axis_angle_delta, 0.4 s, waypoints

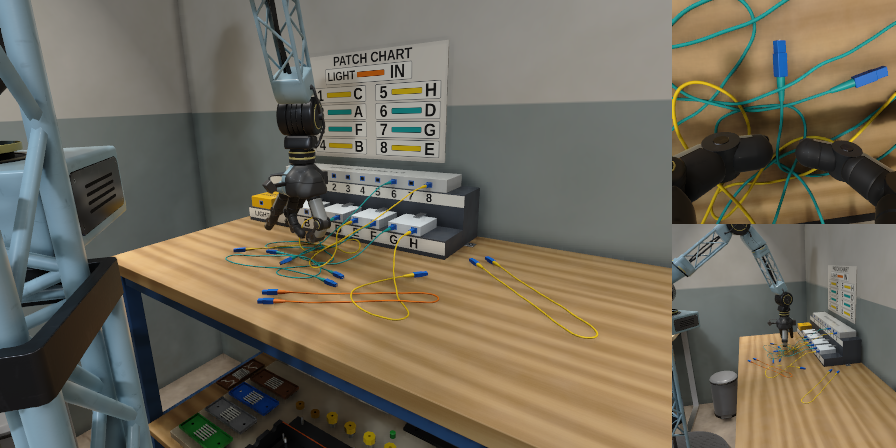R 561 -385 46, 1 1 -100, 90 44 1, 17, tips 0 -21 158, 30 122 159, 0 19 160, -30 124 157. Base. Camera -366 -271 347, 94 -19 -28, -21 -98 -4

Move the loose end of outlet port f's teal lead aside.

position: -0.2 0.2 -3.2; rotation: 0.33 -0.85 0.41 1.1; gripper: 0.6; thumb: 0.0 0.5 0.0; index: 0.0 0.3 -0.3; middle: 0.0 -0.5 0.0; ring: 0.0 0.0 0.0
base: 0.0 0.0 0.0
